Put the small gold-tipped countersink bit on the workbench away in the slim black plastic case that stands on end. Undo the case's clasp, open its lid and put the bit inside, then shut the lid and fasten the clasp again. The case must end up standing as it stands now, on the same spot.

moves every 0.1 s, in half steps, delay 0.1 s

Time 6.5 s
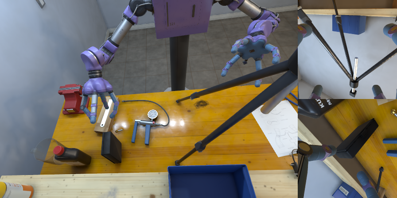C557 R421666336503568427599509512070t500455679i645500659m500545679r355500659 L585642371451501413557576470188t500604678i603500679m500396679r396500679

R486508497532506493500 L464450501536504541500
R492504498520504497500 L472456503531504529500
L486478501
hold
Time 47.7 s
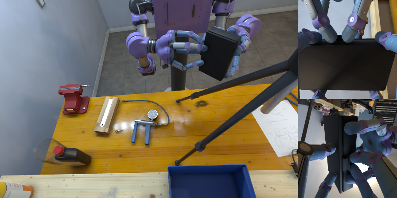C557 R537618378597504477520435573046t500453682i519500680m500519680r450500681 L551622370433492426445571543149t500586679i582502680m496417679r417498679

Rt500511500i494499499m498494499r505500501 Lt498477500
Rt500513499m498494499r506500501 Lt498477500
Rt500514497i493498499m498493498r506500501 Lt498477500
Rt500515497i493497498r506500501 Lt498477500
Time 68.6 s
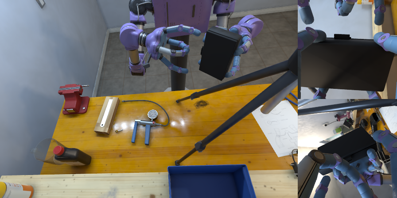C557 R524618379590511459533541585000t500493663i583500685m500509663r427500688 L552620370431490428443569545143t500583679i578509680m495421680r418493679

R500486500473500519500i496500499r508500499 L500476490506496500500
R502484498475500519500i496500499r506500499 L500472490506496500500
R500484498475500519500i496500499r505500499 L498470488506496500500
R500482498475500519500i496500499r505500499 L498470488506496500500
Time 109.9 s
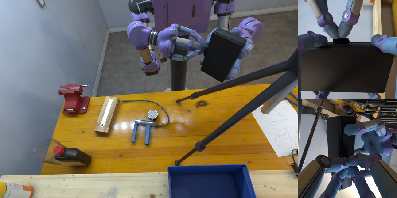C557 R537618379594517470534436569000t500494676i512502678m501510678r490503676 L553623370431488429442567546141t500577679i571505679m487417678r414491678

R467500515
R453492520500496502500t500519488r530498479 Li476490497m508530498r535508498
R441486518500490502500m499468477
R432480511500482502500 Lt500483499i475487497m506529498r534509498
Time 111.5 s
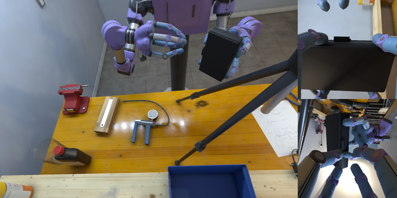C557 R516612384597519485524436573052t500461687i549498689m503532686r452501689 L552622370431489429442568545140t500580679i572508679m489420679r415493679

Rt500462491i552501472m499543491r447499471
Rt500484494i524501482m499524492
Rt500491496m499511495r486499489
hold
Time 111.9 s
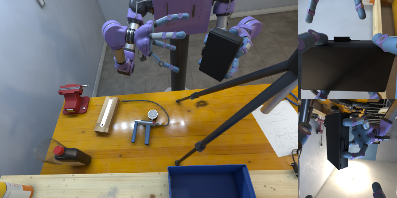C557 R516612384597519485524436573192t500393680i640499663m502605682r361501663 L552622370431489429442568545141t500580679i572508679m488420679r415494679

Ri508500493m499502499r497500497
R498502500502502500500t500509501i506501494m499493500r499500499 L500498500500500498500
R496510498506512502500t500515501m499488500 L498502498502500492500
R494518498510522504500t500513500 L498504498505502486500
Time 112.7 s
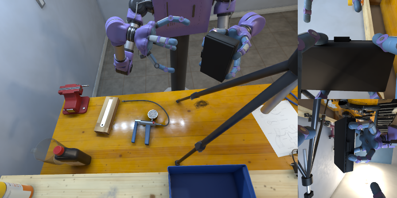C557 R514616383592523469538432562167t500406679i645500657m500593679r354500657 L551624370429502429452573549141t500580679i572508679m488420679r415494679

R511498484498512512500t500507500m500487500 L498508494511504472500
R519490481499506516500t500508500m500488500 L498508496513502471500
R527486477499502520500t500508500m500488500 L498510496513502471500
R529482475497500520500t500508500m500488500 L498508496513504471500
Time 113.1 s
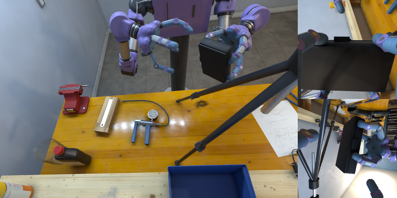C557 R516616379587530461549435558145t500413679i646500657m500578679r354500657 L551627369431522432469576557141t500580679i572508679m488420679r415494679

R531478477497498520500t500508500m500488500 L498508496511504474500
R531478475497498522500t500508500m500488500 L498506496509502476500
R531478475495498522500t500509500m500488500 L498506496509502480500t501482499i477485497m505529498r536511497
R531482475495496520500t500508500m500488500 L498504498507502484500
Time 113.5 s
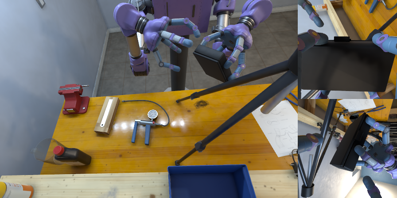C557 R523613374582542462557444560121t500423679i646500657m500564679r354500657 L550630368435541435485576563141t500580679i572508679m488420679r415494679

R531494479496498512500t500511500m500488500
R531508481t500512500m500488500 L500498500502500496500
R531516483t500512500m500489500
R529518483t500512500m500495500
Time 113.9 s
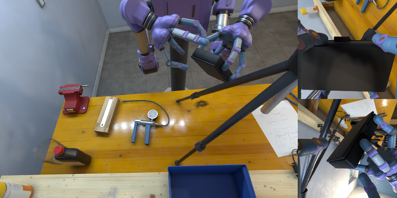C557 R529612369579549462561451563094t500436679i646500657m500550679r354500657 L550631368438548437491575566141t500580679i572508679m488420679r415494679

R529518483t500512500m500496500
R531516483t500512500
R531514483t500501500m500497500
R527514485t500505498i499500501m500488496r503500503
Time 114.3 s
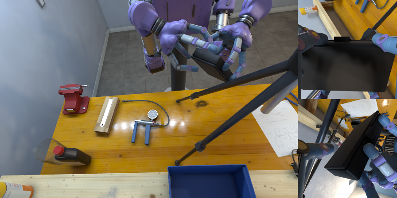C557 R536615365579549462561451562072t500452679i646500657m500544679r354500657 L550631368439548438492575566141t500580679i572508679m488420679r415494679

R516510491t500505500i501500500m500499500r500499500
R506504498498500500500t500508499i499500501m500493498r502500502 Lt501482499i477486497
Rt500511497i494500505m500488496r505500504 Lt501482499
Rt500500501i499500500m500504501r498500498 Lt501482499
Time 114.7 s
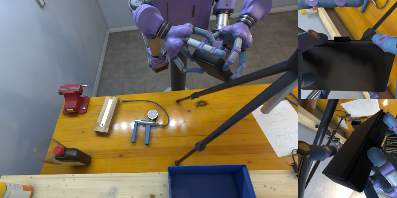C557 R540617363579549462561451563061t500458678i646500657m500538678r356500659 L550631368439548438492575566141t500580679i572508679m488420679r415494679

Rt500501501i502500498m500500502 Lt501482499
Rt500500502m500502503 Lt501482499
Rt500503500m500498501 Lt501482499
Rt500504500m500496500 Lt501482499
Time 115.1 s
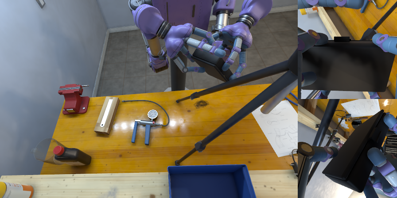C557 R540617363579549462561451563055t500461678i645500658m500535678r355500658 L550631368439548438492575566141t500580679i572508679m488420679r415494679

Rt500504500m500496500 Lt501482499
Rt500504500m500496500 Lt501482499
Rt500504500m500496500 Lt501482499
Rt500504500m500496500 Lt501482499
Rt500504500m500496500 Lt501482499
Rt500504500m500496500 Lt501482499
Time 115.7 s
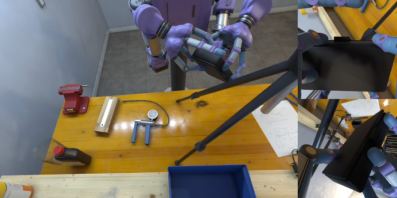C557 R540617363579549462561451563041t500468678i646500657m500529679r354500658 L550631368439548438492575566141t500580679i572508679m488420679r415494679

Rt500501500m500498499 Lt501482499
Rt500508496i498500502m500486493r504500503 Lt501482499
Rt500516491i495500504m500475486r507500506 Lt502482499
Rt500520488i492500506m500470481r508500506 Lt502482499
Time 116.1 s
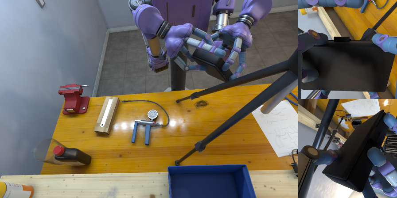C557 R540617363579549462561451563036t500471678i645500658m500527678r356500659 L550631368439548438492575566141t500580679i572508679m488420679r415494679

Rt500519489i492500506m500471482r508500506 Lt502482499
Rt500519490i492500506m500470483r508500506 Lt502482499
Ri492500505r508500505 Lt502482499
Ri492500505r508500505 Lt502482499
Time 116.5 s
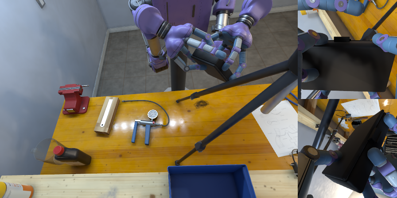C557 R540617363579549462561451563034t500472677i635500665m500526678r366500667 L550631368438548438492575566141t500580679i572508679m488420679r415494679

Ri492500505r508500505 Lt502482499i477487497
Rt500520490r508500505 L500500500t501488500i483493499m504520500r526505500
Ri494500504r509500505 Lt500496500i495497500m501506500r507502501
Ri494500504r509500504 Lt500501500i501500500m500499500r499500500
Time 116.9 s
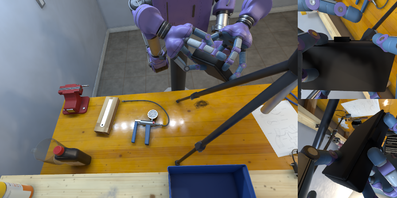C557 R540617363579549462561451563034t500471678i627500671m500526678r376500673 L550631368439548438492575566141t500580679i572508679m488420679r414494679

Rt500520489i494500503r507500503 Lt500503500i504499500m500497500r497501500
Ri493500504 Lt500505500i507498500m501495500r495501500
Ri494500503m499471482 Lt500518499i528495499m505481500r482504500
Lt500527498i535493498m510473500r477505499
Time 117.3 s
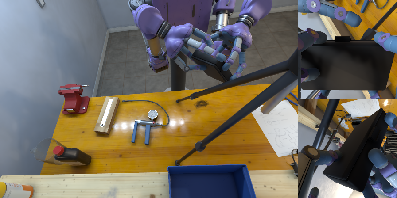C557 R540618363578549462561451563034t500472678i620500675m502526678r383500676 L550631368438548437491575566150t500585679i577508680m488415679r409494679

Li527494499m510480500r484504500
Ri498500501m494470482r501500501 Lt500509500i511496499r496503500
Lt500501501m503500500
Lm502501500r503501500
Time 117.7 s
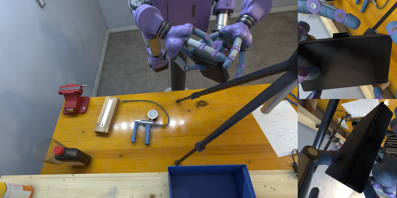C557 R540618363578549462561452563034t500472678i616500676m504526678r384500677 L550631368439548438492575566195t500609678i608501679m498392679r391499679

Lt500498500
Rm493470482 Lt500498500
hold
hold
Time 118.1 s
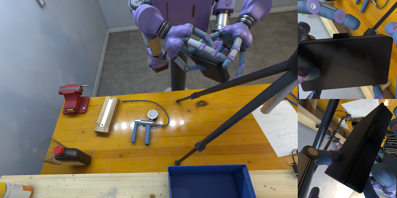C557 R540618363578549462561452563034t500472678i616500677m503526678r384500677 L550631368439548438492575566195t500607679i607500679m500393679r393500679

hold
L504498504
Rt501519490m493470482 L515490513
L525482525
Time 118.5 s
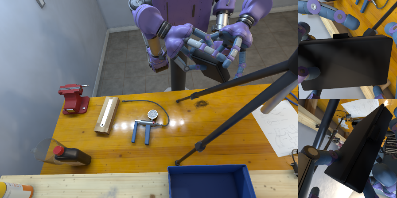C557 R540618363578549462561452563034t500472678i616500677m503526678r384500677 L551631368438548438492575566194t500607679i607500679m500393679r393500679

L531476531
R494496502 L533474533
R472494507500500498500 L540470538
R446488512498500496500 L544466544
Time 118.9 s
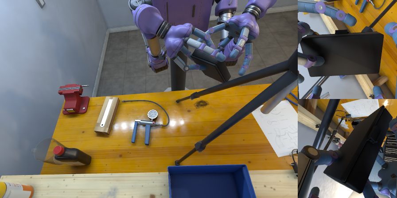C557 R539617364579549462561451563034t500472678i616500677m502526678r384500677 L558625375439548437491575566194t500607679i607500679m500393679r393500679

R421482521496500496500 L546464546
R405474530498500496500 L544466542
R399474532498502498500 L527478529
R399480528500504500500 L508492512
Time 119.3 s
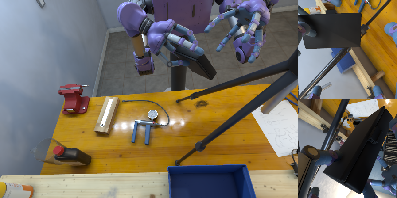C557 R522613369579546460560452564034t500472678i616500677m501526678r384500677 L567618384439548437491575566194t500607679i608500679m500393679r393500679

R396494508500508504500
R391508484500512510500 L500500498
R398526460498516512500
R411542440499520514500
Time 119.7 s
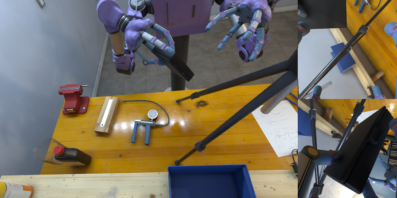C557 R499613368573550454567456559034t500472678i616500677m501526678r384500677 L568618385438548438491575566194t500607679i608500679m500393679r393500679

R421552429499520516500
R425556427499520516500t501519490m494470482
R425560427499522516500
R425560427501522516500
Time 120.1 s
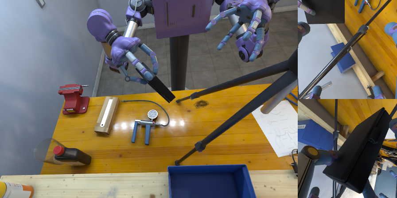C557 R482625353560557444579465549034t500472678i616500677m500526678r384500677 L567618385438548438492575566194t500607679i608500679m500393679r393500679

R425560429501520516500
R423560431501520516500
R421562433501522516500
R421562435501522516500
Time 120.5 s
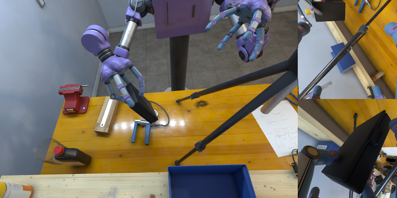C557 R465638338544564437589475537034t500472678i616500677m498526678r384500677 L567618385439548438492575566194t500607679i608500679m500393679r393500679

R421562437501522518500t501519490m498470482
R419562437501520518500
R419562439501520518500
R418562441501522518500
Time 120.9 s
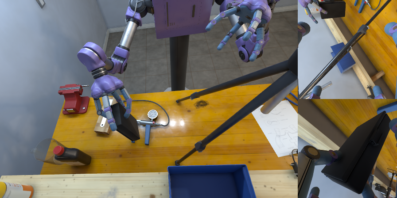C557 R447652324527569433596486524034t500472678i616500677m498526678r384500677 L568618385439548437491575566194t500607679i608500679m500393679r393500679

R424562447503522520500
R434562453503520520500
R450558460501516514500
R465556469t501519490m500470482
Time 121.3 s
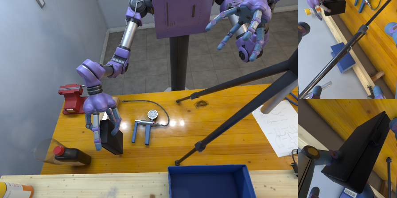C557 R430665313508573433599498510034t500472678i616500677m498526678r384500677 L568618385439548437491575566194t500607679i608500679m500393679r393500679

R481554479
R491552484
R500536490
hold
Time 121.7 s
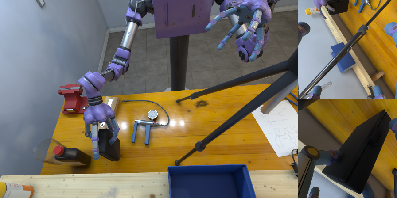C557 R426677309506573432600500508034t500472678i616500677m499526678r384500677 L567618385439548438492575566194t500607679i608500679m500393679r393500679

hold
hold
R502510502500498504500
R502522502500496506500
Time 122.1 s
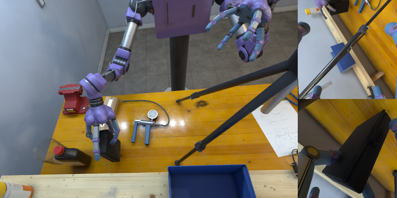C557 R426678308505573432600500508034t500472678i616500677m499526678r384500677 L567618385439548438492575566194t500607679i608500679m500393679r393500679

R504528504500494504500
R502524504500496504500
R502518502500498502500
R502512500
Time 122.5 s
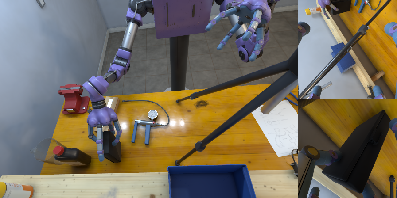C557 R427684309505574432599504511034t500472678i616500677m499526678r384500677 L567618385439548438492575566194t500607679i608500679m500393679r393500679

R500512500
R500510502
R500506502
hold
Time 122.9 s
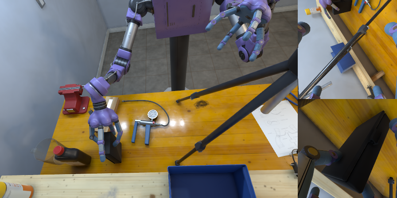C557 R427686309505573432599504512034t500472678i616500677m498526678r384500677 L567618385439548438492575566194t500607679i608500679m500393679r393500679

Rm501470482
hold
R500504500t500515493m501477487
Rt500505498m500492496
Rt500499500m500501500
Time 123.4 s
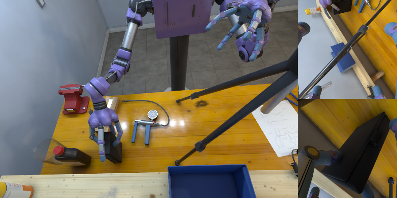C557 R427686309505573432599504512034t500472678i616500677m498526678r384500677 L568618385439548438492575566194t500607679i608500679m500393679r393500679

Rt500497500m500503500
Rt500495500m500504500
Rt500483500i514500493m502519500r485500492
Rt500476500i521500489m503532499r483500491
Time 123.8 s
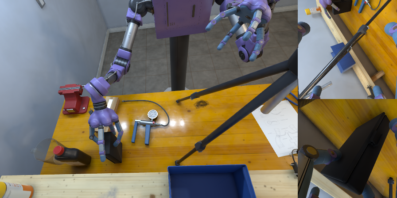C557 R427686309505574432599504512041t500468678i616500677m497529678r384500677 L567618385439548438492575566194t500607679i608500679m500393679r393500679

Rt500481500i522500486m502527499r479500487
Ri515500489m501513500r484500489
Rt500498501i506500495m500501501r487500490
Rr492500493
